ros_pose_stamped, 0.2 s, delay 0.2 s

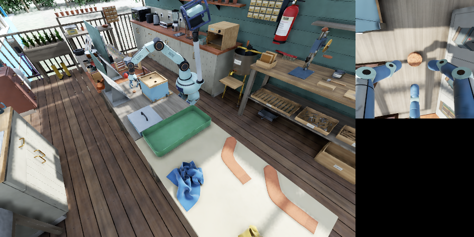R 541 -189 83, 13 -4 -99, 83 -55 13, 55, tips 0 -35 147, 31 18 147, -30 18 147. Base. Camera 1000 1305 984, -41 -58 -70, -79 61 -5
pose: {position: {x: 0.5408, y: -0.1891, z: 0.0831}, orientation: {x: 0.879, y: 0.473, z: 0.048, w: 0.047}}
gripper: {position: 0.0548}
thumb: {thumb_x: 0.0000, thumb_y: -0.0355, thumb_z: 0.1466}
index: {index_x: 0.0309, index_y: 0.0178, index_z: 0.1466}
middle: {middle_x: -0.0303, middle_y: 0.0176, middle_z: 0.1466}
base: {forward: 0.0000, left: 0.0000, turn_left: 0.000}

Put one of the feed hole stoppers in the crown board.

pose: {position: {x: 0.5471, y: -0.1915, z: 0.0355}, orientation: {x: 0.880, y: 0.470, z: 0.048, w: 0.044}}
gripper: {position: 0.0549}
thumb: {thumb_x: 0.0000, thumb_y: -0.0356, thumb_z: 0.1466}
index: {index_x: 0.0305, index_y: 0.0177, index_z: 0.1465}
middle: {middle_x: -0.0303, middle_y: 0.0177, middle_z: 0.1466}
base: {forward: 0.0000, left: 0.0001, turn_left: 0.000}
